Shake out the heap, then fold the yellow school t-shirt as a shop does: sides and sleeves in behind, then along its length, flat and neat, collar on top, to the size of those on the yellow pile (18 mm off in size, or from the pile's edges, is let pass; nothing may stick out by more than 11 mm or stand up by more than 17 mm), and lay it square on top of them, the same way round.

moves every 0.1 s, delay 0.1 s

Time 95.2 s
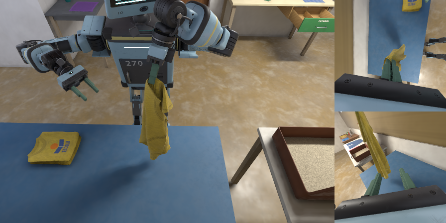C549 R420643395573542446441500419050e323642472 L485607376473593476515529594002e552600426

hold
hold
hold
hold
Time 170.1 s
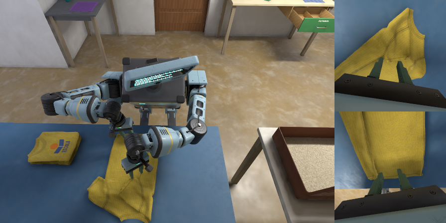C549 R445725399521598500402521502038e358677415 L464721345494599487418488444038e532693386

R476491488500500502500 L520489502499516494500e518482502
R478491487499501503500 L520490502500516495500e517483502
R487492484500502503500 L520492503500516496500e520487502
R496493481500502503500 L519494504501517498500e520490503
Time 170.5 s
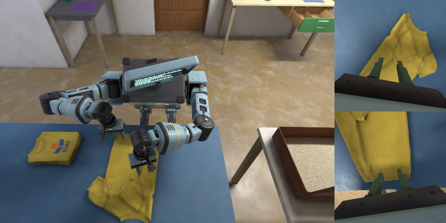C549 R436721395518598500402518502038e354680420 L472716346499599486407494464038e539685387

R501494479500502503500 L518497505502517499500e520493502
R501494480500503503500 L517497505502517499500e519496502
R500494480500503502500 L517496505502518498500
R500494480500502502500 L517496505502518498500
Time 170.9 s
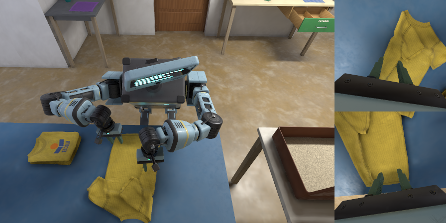C549 R434718385514599500401514506038e357678416 L481714348498599488400497492038e548682388

R500495480500502503500 L518497505502517499500e518496503
R500495480500503503500 L518496505502517499500e519492505
R501494480500503503500 L518496505502518499500e516494504
R500494480500502503500 L517497506502518498500e514498503
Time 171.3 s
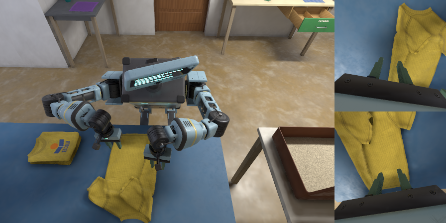C549 R434715377510599500401510509038e362676412 L488712350497600491401499516038e556680389

R500494479500502502500 L518496505502517498500e515494505
R500494480500503502500 L518496505502517499500e515490506
R500494481500503503500 L518496505502517499500
R501493480500502503500 L517496505502517499500
